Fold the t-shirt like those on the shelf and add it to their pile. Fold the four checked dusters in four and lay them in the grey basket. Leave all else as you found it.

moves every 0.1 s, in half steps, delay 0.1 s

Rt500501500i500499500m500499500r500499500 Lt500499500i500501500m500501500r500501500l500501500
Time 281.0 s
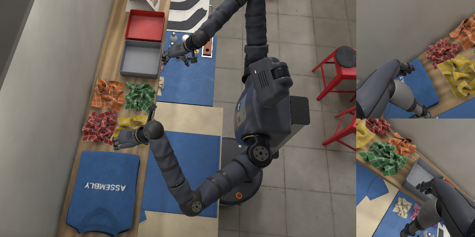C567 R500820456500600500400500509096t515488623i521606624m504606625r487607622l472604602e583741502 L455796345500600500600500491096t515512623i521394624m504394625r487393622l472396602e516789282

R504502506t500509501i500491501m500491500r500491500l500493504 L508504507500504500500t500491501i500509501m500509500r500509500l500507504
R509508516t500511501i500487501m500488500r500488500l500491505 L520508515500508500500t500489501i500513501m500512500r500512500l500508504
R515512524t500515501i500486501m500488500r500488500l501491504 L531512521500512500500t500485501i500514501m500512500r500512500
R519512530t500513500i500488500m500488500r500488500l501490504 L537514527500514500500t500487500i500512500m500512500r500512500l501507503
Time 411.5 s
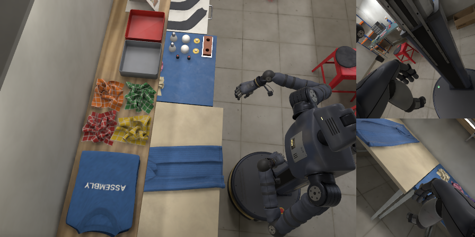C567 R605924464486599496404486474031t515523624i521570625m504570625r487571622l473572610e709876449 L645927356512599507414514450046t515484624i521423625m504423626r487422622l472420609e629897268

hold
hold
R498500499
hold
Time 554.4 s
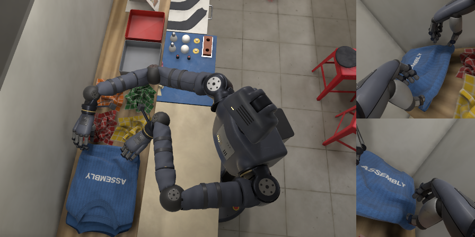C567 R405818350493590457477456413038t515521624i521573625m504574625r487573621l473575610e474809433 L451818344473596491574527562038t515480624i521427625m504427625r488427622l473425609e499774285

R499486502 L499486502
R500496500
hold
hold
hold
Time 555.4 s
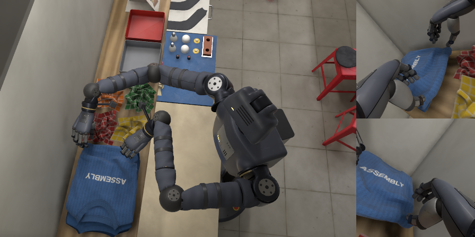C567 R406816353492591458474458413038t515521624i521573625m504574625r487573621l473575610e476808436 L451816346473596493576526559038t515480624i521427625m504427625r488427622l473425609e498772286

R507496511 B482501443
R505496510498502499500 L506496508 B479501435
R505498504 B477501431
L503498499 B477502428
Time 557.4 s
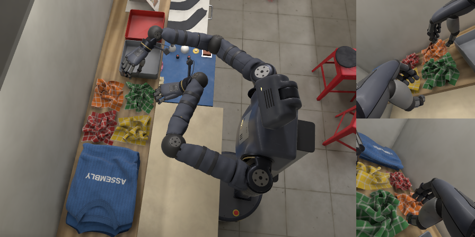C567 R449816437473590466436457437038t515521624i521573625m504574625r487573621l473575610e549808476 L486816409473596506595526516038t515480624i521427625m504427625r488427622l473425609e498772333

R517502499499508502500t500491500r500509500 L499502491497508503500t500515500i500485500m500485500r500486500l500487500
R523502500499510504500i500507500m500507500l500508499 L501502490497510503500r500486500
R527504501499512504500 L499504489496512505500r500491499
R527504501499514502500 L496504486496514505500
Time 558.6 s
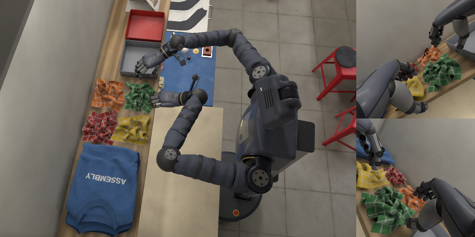C567 R465819437459587475423451458055t515512624i521581625m504582625r487582621l473585609e574809488 L483819401463592509592538487068t515495624i521412625m504412625r487411621l473411609e494771319

R527510496499516502500 L494508487498516506500
R524508498499514504500 L495508490497516508500
R522508497501514504500 L494510492499514508500
R518512498501514503500 L494512494500512506500
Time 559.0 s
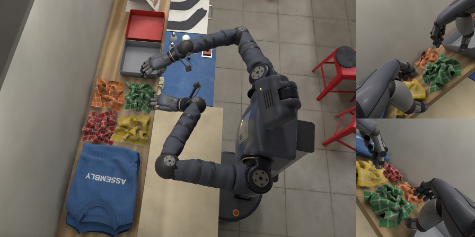C567 R470821437453586480420449467055t515512624i521581625m504582625r487582621l473585609e581808490 L482821398459591512587542475068t515495624i521412625m504412625r487411621l473411609e494770312

R514516496501512503500e516504501 L493516496501514504500
R513520494501512504500 L491520497500514506500
R515524494502514505500 L489526494500514506500
R515528494503514503500 L489528494500514506500
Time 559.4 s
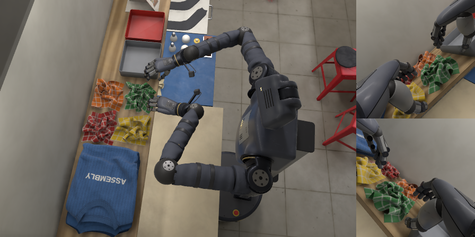C567 R474824436449585485419447475055t515512624i521581625m504582625r487582621l473585609e585809490 L480824397457588517582547466068t515495624i521412625m504412625r487411621l473411609e493771308

R513528494501514503500 L489530496500514506500e498510480
R511530493501512503500 L487532495500514506500e499510483
R511530493503512503500 L486532497501514504500
R511530493503512503500 L488532498501512504500
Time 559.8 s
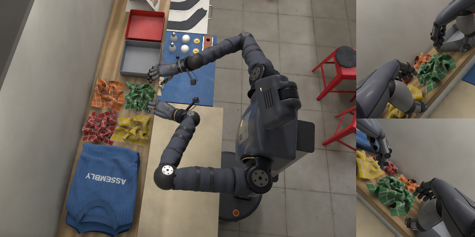C567 R476830435446584492418445482055t515512624i521581625m504582625r487582621l473585609e588816488 L477831396454586521575550457068t515495624i521412625m504412625r487411621l473411609e492774303

R508528494501512503500 L489530496501510504500
R509526492501510503500 L490526499501510504500
R508524494501508503500 L490524499501510504500
R506520496501508503500 L492520497501508503500
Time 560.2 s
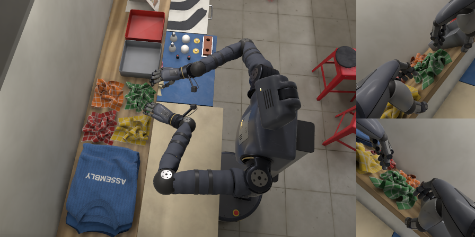C567 R478836434444582498418444489055t515512624i521581625m504582625r487582621l473585609e591824484 L474837396453585526569553451068t515495624i521412625m504412625r487411621l473411609e492778300

R505514498502506501500 L494516498501506503500e500504494
R503506499
hold
hold
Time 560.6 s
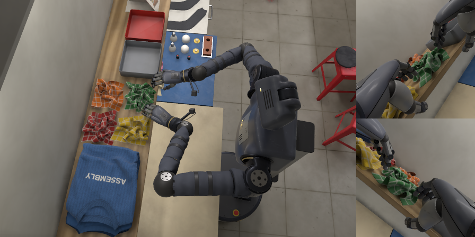C567 R479840433443582501418443492055t515512624i521581625m504582625r487582621l473585609e592829482 L473841396453584528566555448068t515495624i521412625m504412625r487411621l473411609e492780299

hold
R501512498 L500512500
R499524497 L498522499
R498526499 L498526499
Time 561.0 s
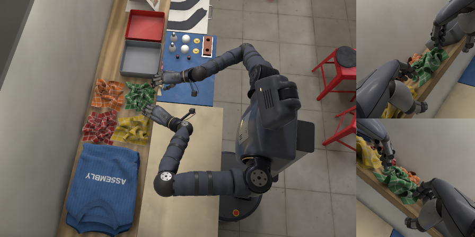C567 R479841433443582501418443492055t515512624i521581625m504582625r487582621l473585609e592829481 L473842396453584528566554448068t515495624i521412625m504412625r487411621l473411609e492781299

R497524501 L497524501
R500520500 L499520502
R501516498 L500516500m500501500r500501500
R500514500e504500495 L500512500
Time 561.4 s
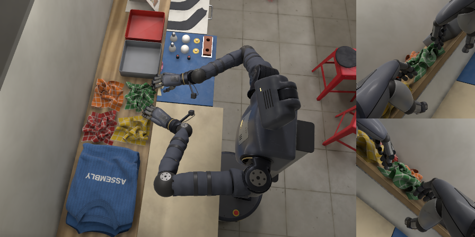C567 R479846433443582501418443491055t515512624i521581625m504582625r487582621l473585609e593832479 L473847397453584528566554448068t515495624i521412625m504412625r487411621l473411609e492785299

R500512500e503500497 L500510500t500498500i500501500l500499500
R500508500e503502497 L500508500t500499500
R500504500e501502498
L498502499
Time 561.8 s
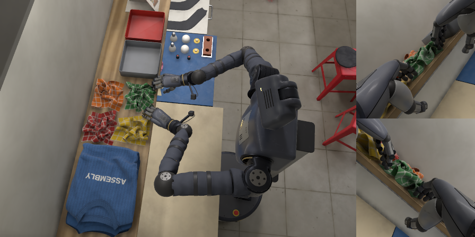C567 R479848433443582501418443491055t515512624i521582625m504582625r487582621l473585609e594832479 L473849397453584528566555448067t515494624i521412625m504412625r488412621l473411609e492787300

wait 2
Ri500499500l500499500 Lt500499500r500503500l500502500
L500500500t500494500i500503500m500502500r500506500l500505500
Rt500502500r500497500l500497500 Lt500498500r500502500l500501500
Rt500501500i500498500m500499500r500499500l500499500 L502500501t500494500i500504500r500504500l500503500
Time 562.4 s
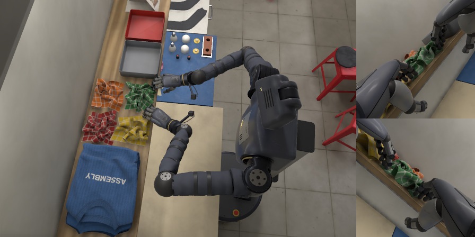C567 R479849433443582501418443491055t515512624i521582625m504582625r487582621l473584609e594832479 L473849397453584528566555448063t515491624i521412625m504413625r488416621l473414609e492787300

R500500500499500502500i500499500m501500500r500498500l500498500 Lt500499500m500503500r500500501l500499500
Rt500505500i500497500m500498500r500496500l500496500 L501500503502500501500t500495500m500501500r500503500l500504500
R503500499499500502500t500502500m500497500r500499500l500499500 L504500501503500503500t500499500i500504500m500503500r500501500l500501500
R503500499501500504500t500507500i500496500m500498500r500496500l500497500 L504500501t500496500i500503500m500501500r500503500l500503500
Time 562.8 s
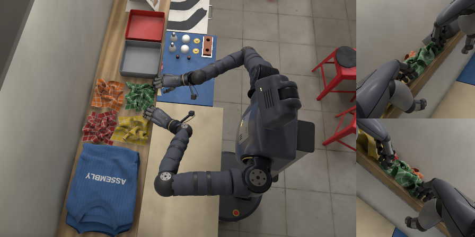C567 R479848433442581501419442492051t515515624i521581625m504581625r487579621l473580609e594832478 L473849397452583529566556449058t515487624i521414625m504415625r488417622l473416609e492787300

R503500499501500504500t500501500m500498500r501500500l500501500 L504500501503500503500t500490499i500506500m500504499r500503500l500502500
R504502499500500506500t500505500r500496500l500496500 L504500501504498506500t500499500i500501500m500501500e500506506
R504502499500500506500t500499500i500497500m500497500r500499500l500499500 L506502500504498506500t500493499i500505500m500503500r500503500l500503500
R504502499498500506500t500504500m500499500r500496500l500496500 L506502500504500508500t500504500i500504500m500503500r500501500l500501500
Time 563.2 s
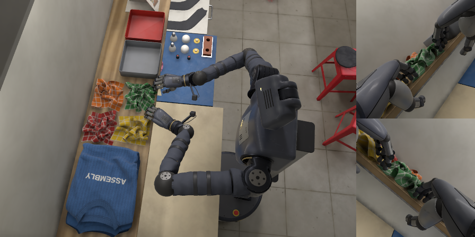C567 R480849433438579501421439492045t515518624i521579625m504579625r487576621l472578609e597834477 L474849397449580531564559451050t515482624i521417625m504418625r488421622l473418609e492788300

R504500499499500508500t500499500i500497500m500497500r500499500l500500501 L506500500506498508500t500496500i500503500m500501500r500502500l500502500
R505502498499500510500t500504500m500499500r500497500l500497500 L506500500506498508500t501488498i500507499m500503499r500502500l500502500
R505502498499500510500t501510498i500495499m500497499r500498500l500497500 L508502501508498509500t500499500i500505500m500505500r500504500l500504500
R504500499499500510500t500502500i500499500m500499500r500497500 L508502501508498509500i500505500r500503500
